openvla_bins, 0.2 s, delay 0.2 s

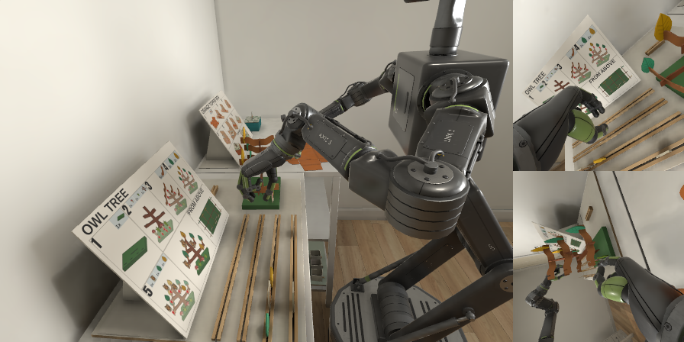R 147 -93 1134, 8 12 -99, -62 78 5, 0, tips 33 78 95, 29 110 121, 5 40 64, -10 37 59, -22 37 55. L 6 62 733, 1 92 40, 99 5 -15, 20, tips 15 -29 124, 24 -64 125, 6 -64 126, -10 -41 66, -21 -39 60. Base. Camera 554, -7 -89 -44

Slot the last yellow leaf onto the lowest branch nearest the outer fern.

128 128 128 128 128 128 0 128 128 128 128 128 128 128 128 128 128 128 128 128 128 128 134 154 106 126 126 129 52 128 128 128 128 128 128 128 128 128 128 128 128 128 128 128 128 128 128
